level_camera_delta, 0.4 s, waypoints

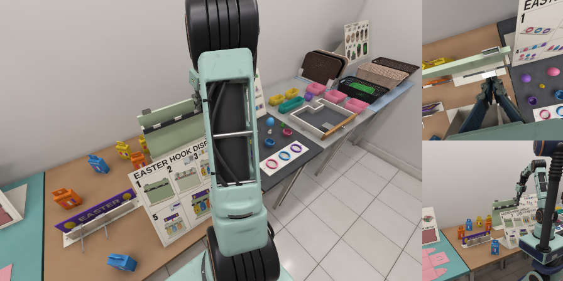R -49 433 664, -13 98 18, 83 1 56, 3. Base. Camera 694, 0 70 72, 100 0 0

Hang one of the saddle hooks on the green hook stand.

R499508499501500500497 B500500500
